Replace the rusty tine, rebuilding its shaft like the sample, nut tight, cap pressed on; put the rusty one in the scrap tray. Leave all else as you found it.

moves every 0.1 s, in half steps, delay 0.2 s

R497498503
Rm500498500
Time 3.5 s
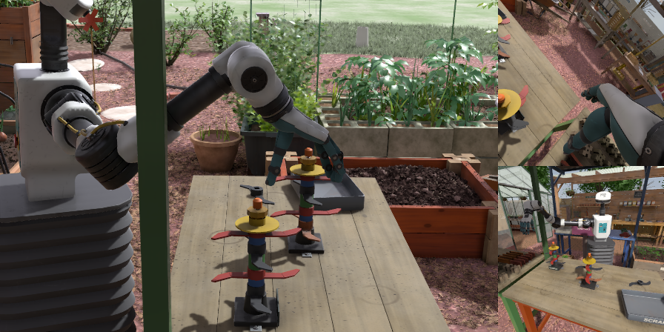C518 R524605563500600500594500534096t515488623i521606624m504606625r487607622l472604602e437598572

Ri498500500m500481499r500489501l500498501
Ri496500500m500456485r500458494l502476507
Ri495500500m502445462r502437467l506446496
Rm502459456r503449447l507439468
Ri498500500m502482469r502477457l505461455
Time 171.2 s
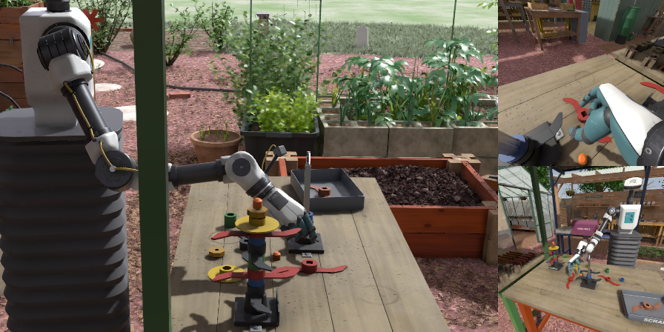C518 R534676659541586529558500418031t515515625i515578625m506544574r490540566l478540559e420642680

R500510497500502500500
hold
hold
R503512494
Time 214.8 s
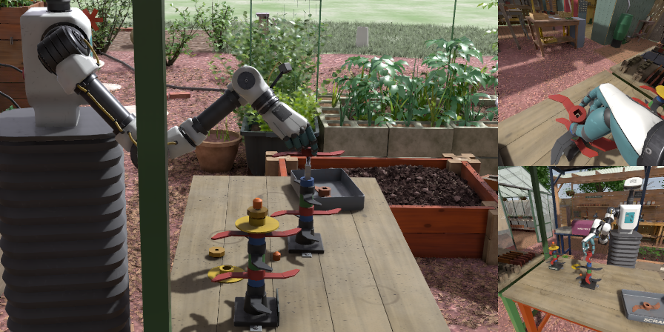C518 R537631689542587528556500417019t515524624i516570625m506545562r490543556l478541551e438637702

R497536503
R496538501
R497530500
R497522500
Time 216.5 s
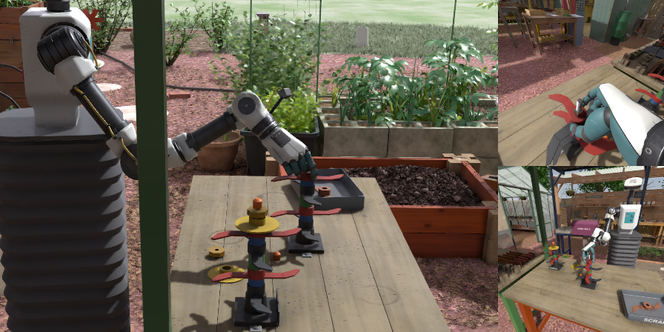C518 R537646689542587527554500416024t516521624i516573625m506545562r490543556l478541551e432642703

R486482494m500500506r500499504l501499503
R470470484t500501500i500499500m500500505r500500504l500500503
R448466464500502500500r500500502l500500502
R427472448500506500500r500500502
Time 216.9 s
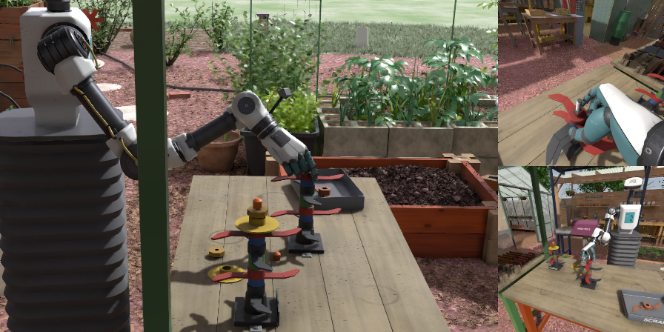C518 R537646689542586527554500416031t515515625i515578625m506544571r490541562l478540556e431642702

R415486435500510500500t500501500r500500502
R409500430500510500500r500500502l501500501
R412522432500512500500r500499501
R416540437499512501500r500499501
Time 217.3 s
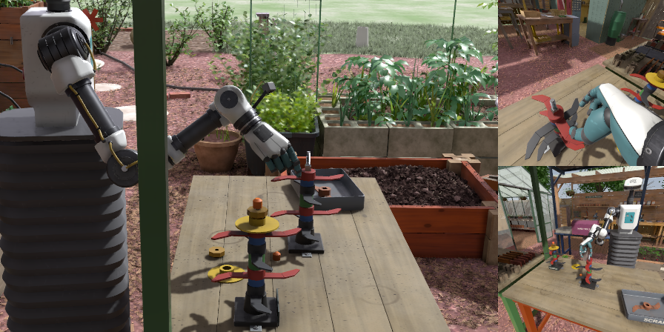C518 R524641680543586525551500414030t515516625i515578625m506543574r490541565l478539558e423644689

R424560442499514501500l500500501
R430572445500514500500
R434580450501516501500
R436580451501514501500
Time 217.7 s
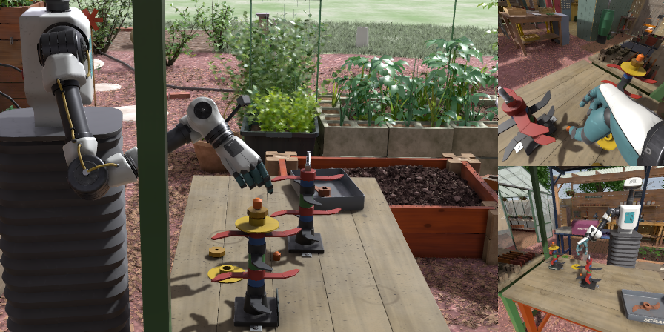C518 R508648666545587521543499410029t515516625i515578625m506543574r490540566l479539559e403642668

R438580451500514500500
R441578451500514500500
R448568458500514500500
R459558467499510501500
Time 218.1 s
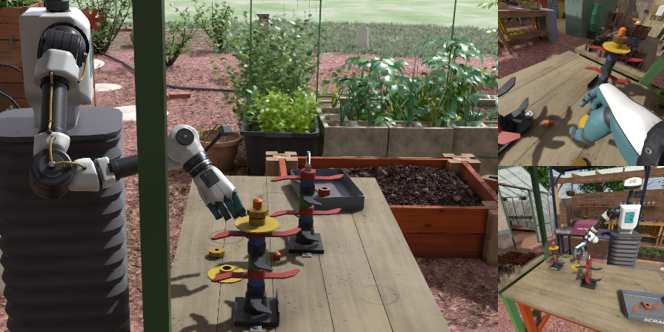C518 R495665656547587517534500406029t515516625i515578625m506543574r490540566l479539560e385635655

R478542480499506501500
R492532489
R499518496
hold
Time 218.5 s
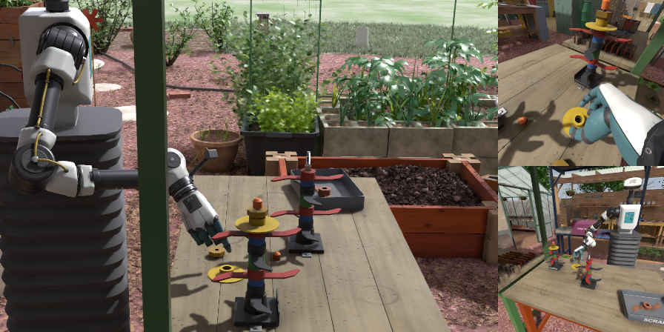C518 R487677649548587514528500404029t515516625i515578625m506543574r490540566l479539560e377632652

hold
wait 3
R506498503
hold
hold
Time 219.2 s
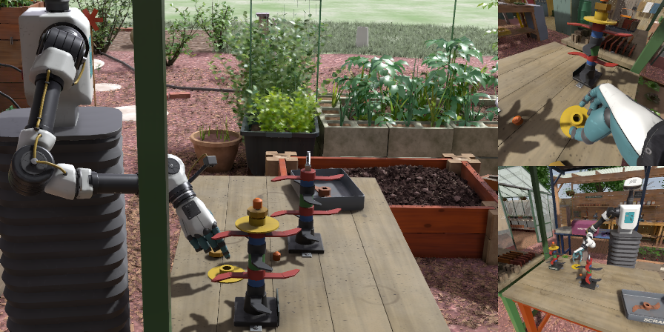C518 R486679648548587513527500404029t515516625i515578625m506543574r490540566l479539560e377633653

hold
R504514499
R507528493
R509538492
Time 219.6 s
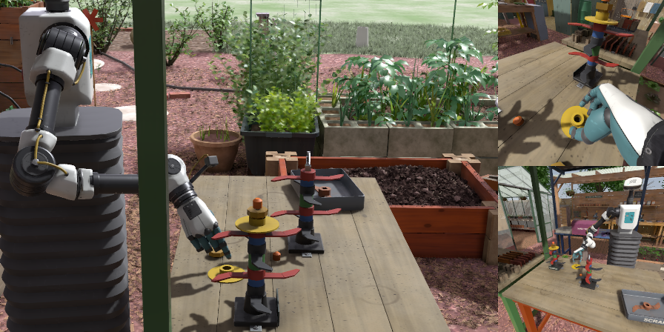C518 R487680648548587513527500404029t515516625i515578625m506543574r490540566l479539560e377634654

R509538492
R506534494
R504528499t500505500i500495500
R501516501
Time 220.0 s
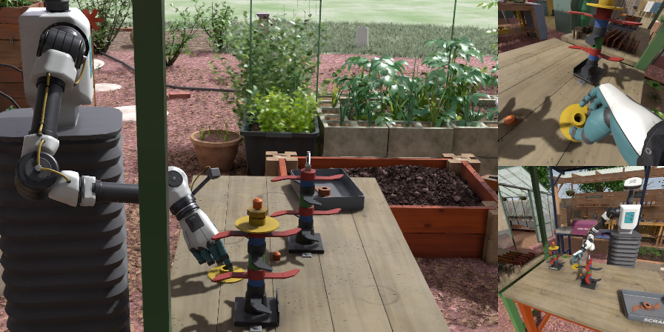C518 R488687646548587514527500404029t515516625i515578625m506543574r490540566l479539560e378638658

R500508503t500505500i500495500
Rt500504500i500495500
R500500503t500504500i500495500
Rt500504500i500495500
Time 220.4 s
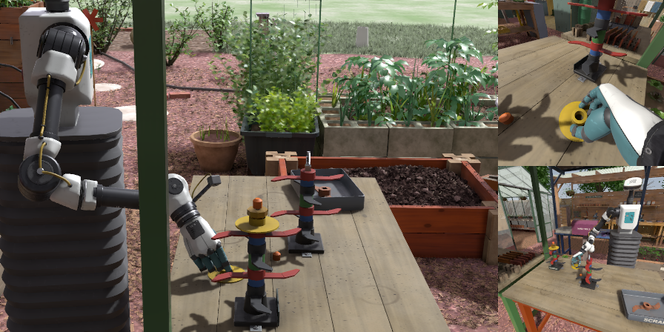C518 R489691646548587513527500404022t515521625i515573625m506543574r490540566l479539560e378641661

Rt500505500i500495500
Rt500505500i499500500
Rt500501499i500498499
Rt500508498i501490498m500500499r500500499l500500499
R501486501t500515496i502482495m500500497r500500497l500500497
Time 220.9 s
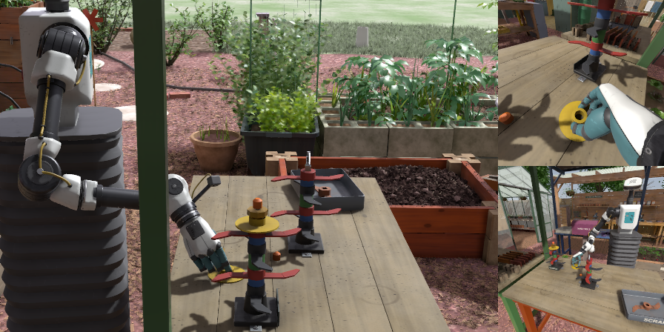C518 R489691646548587513527500404016t516525625i515569626m506543574r490540566l479539560e378641662

R503464503t501520494i503479494l501500497
R510438510500496497500t501517495i502484495m500500497r500500497
R520418520499490499500t501512497i502490497m500500497r500500497l501501498
R534408532500484500500t501513497i502487497m500500497l501500498
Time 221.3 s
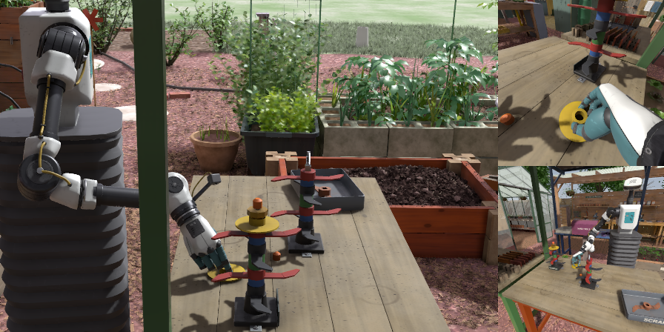C518 R489689646548587514527500404014t515526624i515567625m506543571r490540564l479540557e378640660

R545402540500480500500t501515496i502485496m500500497r500500497l500500498
R552402547500478500500t502517495i502483495m500500497r500500497l500500498
R553406549500476500500t502519495i503481494m500500497l500500498
R553406549500476500500t502520495i503480494m500500497r500501497l500501498
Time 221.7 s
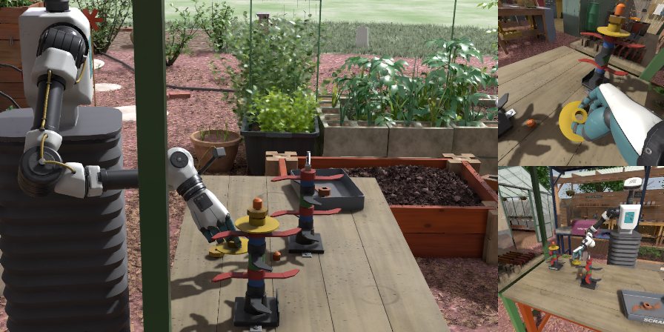C518 R494672651547586518536500407014t515526624i515567625m506543568r490540561l479540555e383633653

R553404549500474500500l500501498
R553404549500476500500t502520494m500501498
R552406547500476500500
R553406549500476500500m500501499r499501499l500501499
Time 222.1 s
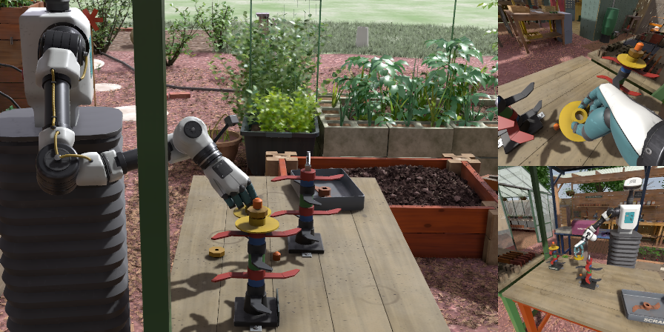C518 R505654660543587525550500414014t515526624i515567625m506543564r490541557l479541552e394632652

R553404549500476500500
R553406549500476500500
R553408549500476500500r500502499
R557422553499472499500
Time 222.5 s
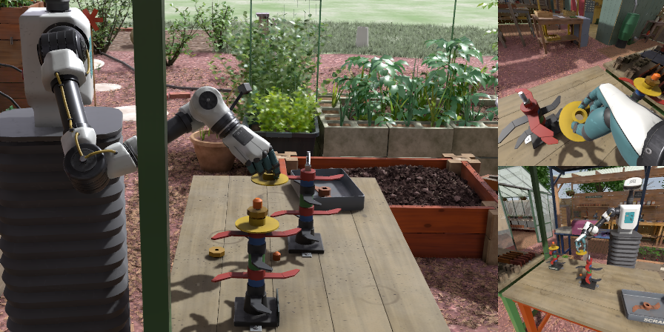C518 R515636669538587532564500423014t515527624i515567625m506545563r490541556l478542551e410633659

R567444563499468499500
R570474566500468500500
R566498562500470500500
R549514547499476499500
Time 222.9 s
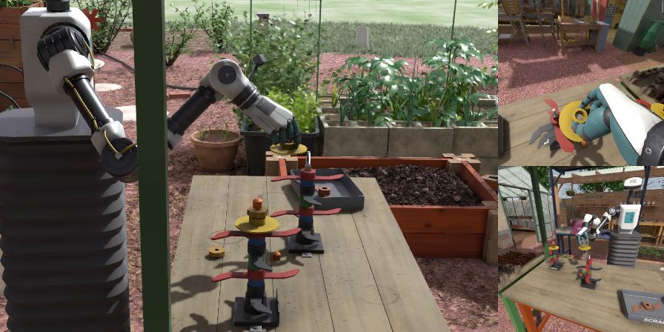C518 R527622679532587538577500436014t515527624i515567625m506545563r490543556l478542551e430632673

R529518530500486497500
R511514514500494497500
hold
R497500503500500500500
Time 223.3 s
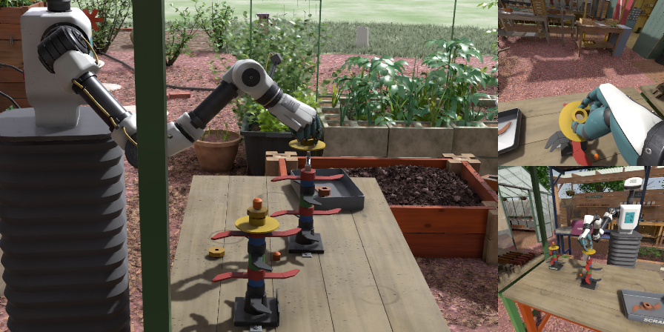C518 R537624689525587543587500450014t515527624i515567625m506545563r490543556l478542551e439631684

hold
R499496501
R499496501
R499504504
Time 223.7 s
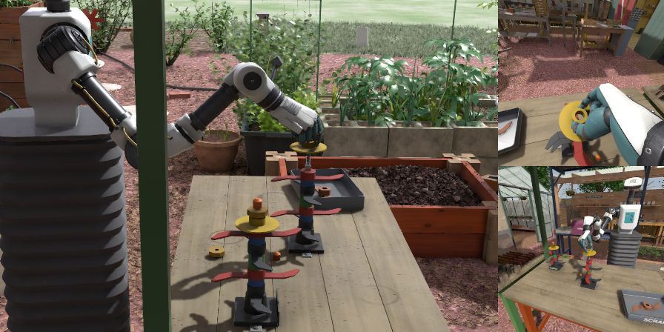C518 R538625689525587543587500451014t515527624i515567625m506545563r490543556l478542551e439631685

R500514506
R500524506
R499528504
R497532503
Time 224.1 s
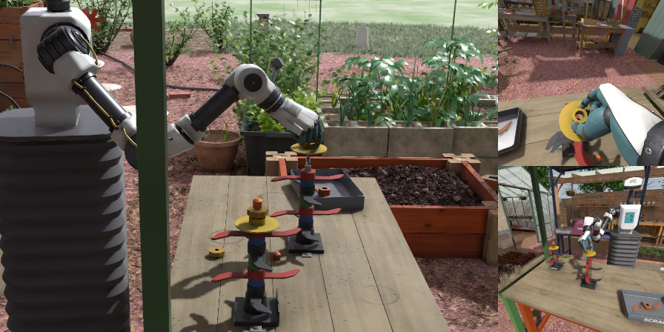C518 R538626690525587543587500451014t515527624i515567625m506545563r490543556l478542551e438632686

R496536501
R497536500
R499532501
R497524503
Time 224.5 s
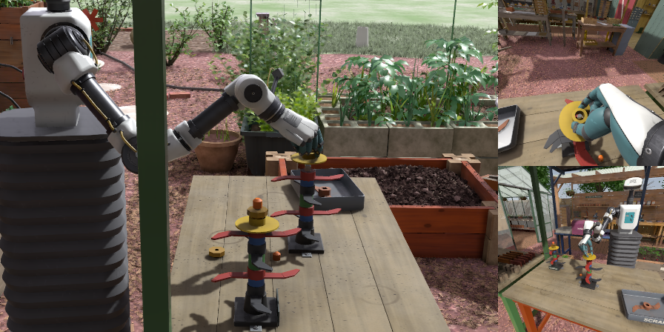C518 R538633690525587543587500451014t515527624i515567625m506545563r490543556l478542551e436634686

R497518503
R497508503
hold
hold
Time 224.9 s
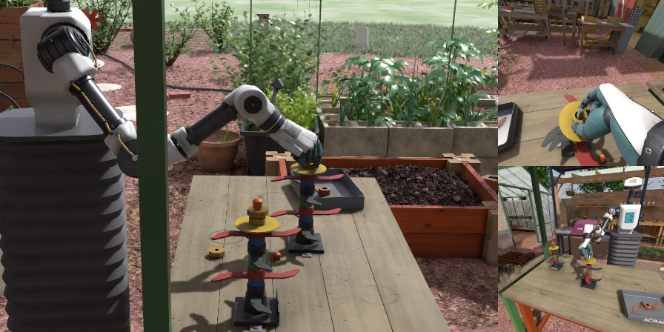C518 R538639690525587543587500451014t515527624i515567625m506545563r490543556l478542551e433636686

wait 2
R496496501
R494496503
hold
R496496501
hold
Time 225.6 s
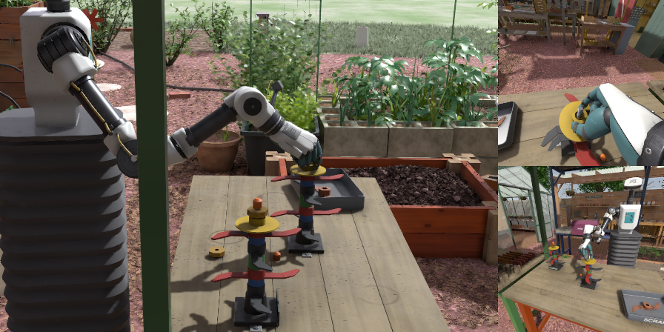C518 R538640690525587543587500451014t515527624i515567625m506545563r490543556l478542551e433637686

hold
R497498503t501510498i502490498
Rt499500500i500499500
Rt500498500i500502500
Rt500496500i500504500
Rt500491500i500509500m500499503r500499502l500499501
R499498501t499490500i500510500m500500506r500496503l501497503
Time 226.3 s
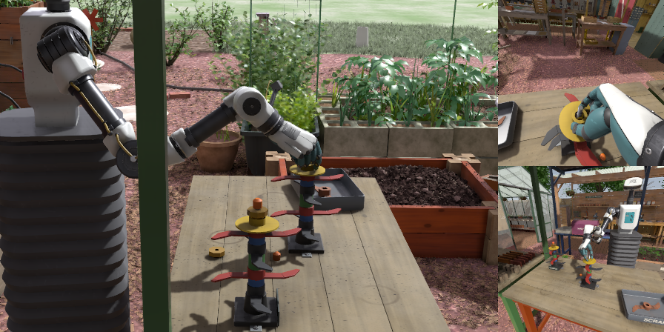C518 R538640690525587543587500451017t516525624i515569626m506545563r490543556l478542551e433637686

Rt499490499i500509499m500500506r500499505l500499504
Rt499493499i500506499m500500506r500499504l500499503
R490486490i500502500m500499505r500502505l500501504
R478472477t499494500i500501500m500499504r500499505l501499504
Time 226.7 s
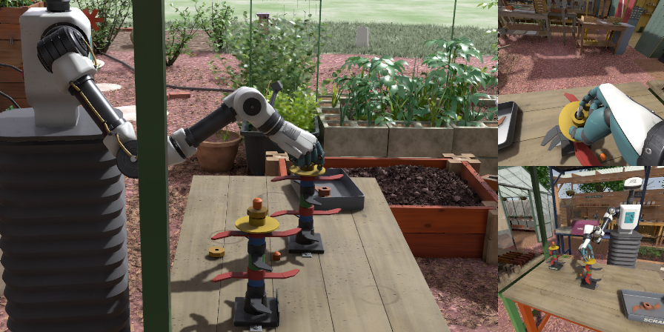C518 R538640690525587543587500451032t516515624i515580625m506544569r490541560l478540554e433637686

R451462470493504504500t499498501i500499501r500499504l501499504
R423468472484508510500t500501501i500499500
R405494480479510515500m500500501r500500501
R404528490477510517500t500503500
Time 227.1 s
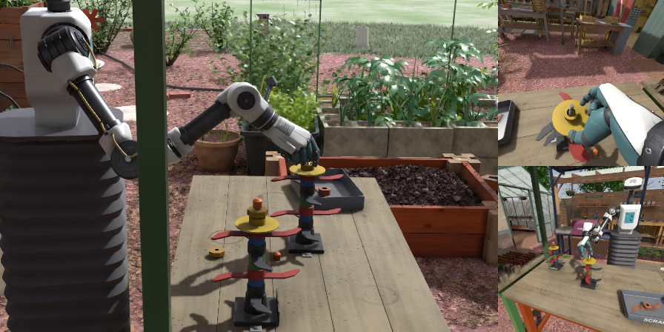C518 R532636685524588541586500449037t515510624i515581625m506543573r490540565l479539559e430636681

R410558496479510515500
R417576498480510514500
R422586495481508515500
R425588495483508514500
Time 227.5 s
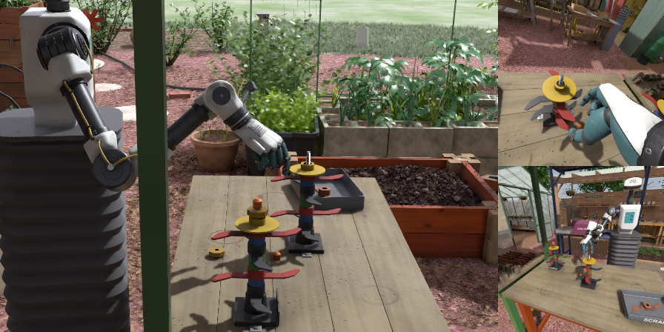C518 R514643682517595526582500443034t515513624i515580625m506543574r490540566l479539559e420641677

R425586495483508514500
R425586498481510513500
R425584498480510514500
R428584498481508513500
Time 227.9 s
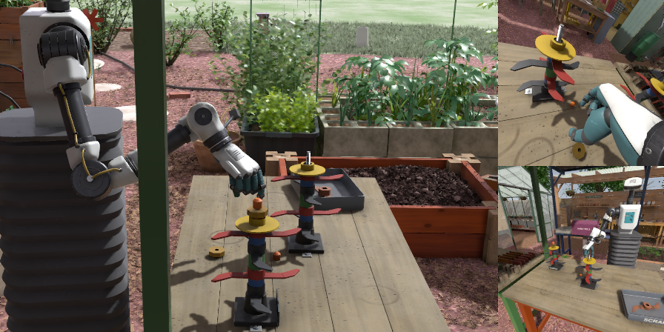C518 R499660681510599514579501439033t515513624i515580625m506543574r490540566l479539559e405649680

R441570496486506511500
R453558495489506508500
R470540493491504506500
R485530490
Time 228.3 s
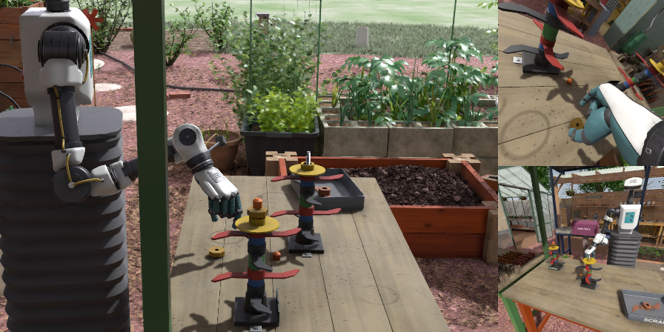C518 R485676679502600503575500434033t515513624i515580625m506543574r490540566l479539559e391654688

R496516493
hold
hold
hold
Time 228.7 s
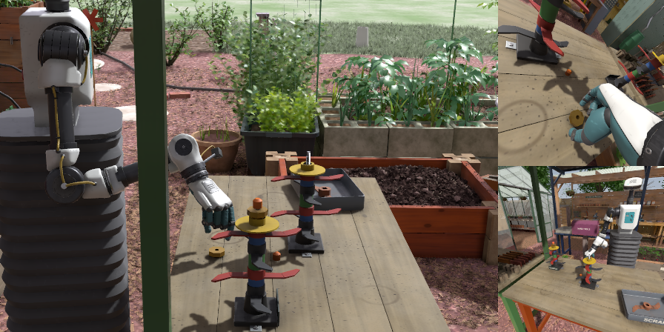C518 R482682677500600500575500433033t515513624i515580625m506543574r490540566l479539559e386655689

hold
hold
R503496503
hold
R503498503
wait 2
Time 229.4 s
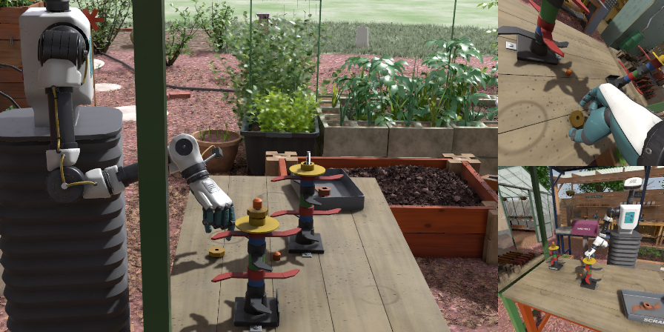C518 R483681678500600500575500433033t515513624i515580625m506543574r490540566l479539559e387655689

hold
R497510491
R495522480500502500500
R493532476
R496532479500502500500
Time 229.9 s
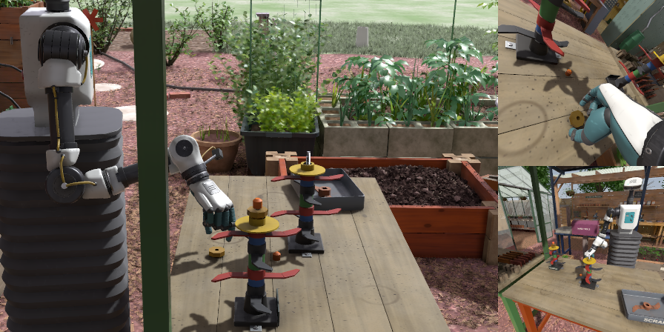C518 R483683677500600500575500433033t515513624i515580625m506543574r490540566l479539559e387655689

R496532487
R499524493t500504500i500495500
R500516500
Rt500504500i500495500
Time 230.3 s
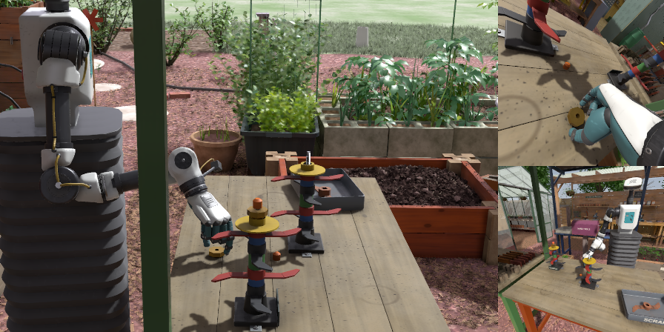C518 R482690673500600500574500432033t515513624i515580625m506543574r490540566l479539559e384653685

R500502503t500504500i500495500
Rt500504500
Rt500504500i500496500
Rt500504500i500501500
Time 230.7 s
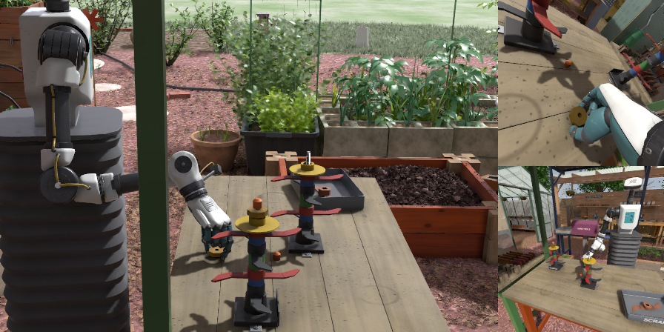C518 R482691672500600500574500432025t515518624i515573625m506543574r490540566l479539559e384654685

Rt500501500i500499500
Rt501507499i501492499m500500499r500500499l500500499
Rt501514497i502484497m500500497r500500497l501500497
R501486501t501520495i502480495
R501462501500498500500i502482495m500500497r500500497l501501497
R508434506500490500500t501521495i502480495m500500497r500500497l501500497
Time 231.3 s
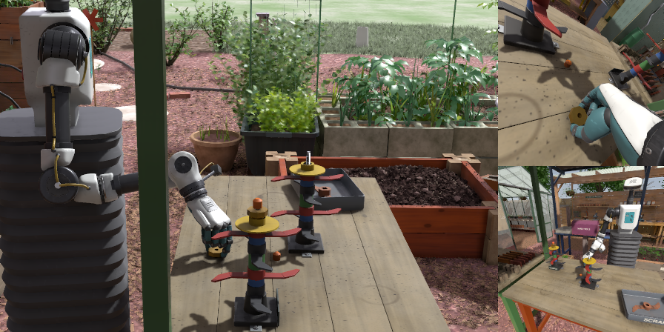C518 R482691672500600500574500432020t515522624i516570625m507543572r490540564l479539558e383654685

R517416509500478500500t502520495m500500497l500500498
R527414510500468500500m500500497r500500497l500500498
R531420512500462500500
R532428513500460500500m500500497r500501497l500501498
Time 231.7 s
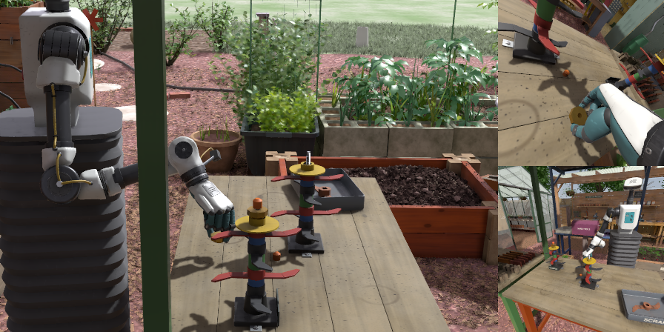C518 R484679673500600500580500440020t515522624i515570625m507543569r490540561l479539554e386652681

R532428513500458500500
R532430513500458500500m500500497l500501498
R532430513500458500500m500501498r499501499
R532430513500458500500
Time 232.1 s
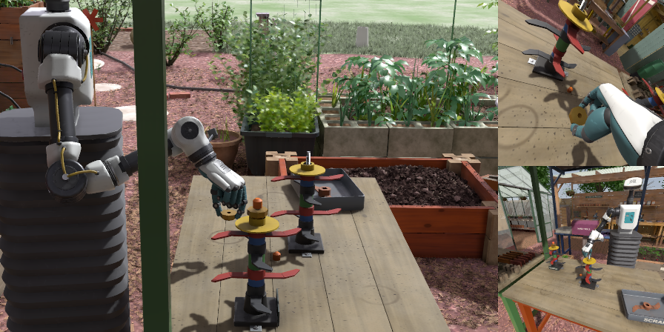C518 R490666675500600500593500464020t515522624i515570625m507543565r490541558l479540552e392646670

R534428515500460500500
R532430513501460499500m500501499r500501499l500501499
R532430513501460499500
R534430512500458500500
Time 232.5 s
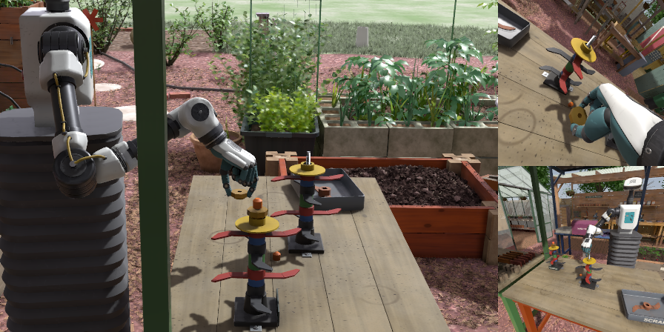C518 R497653677500600500600500491020t515522624i515570625m507544564r490542557l478541551e400637659

R534430512500458500500
R534430515500458500500
R534432515500460500500
R538436516501460499500
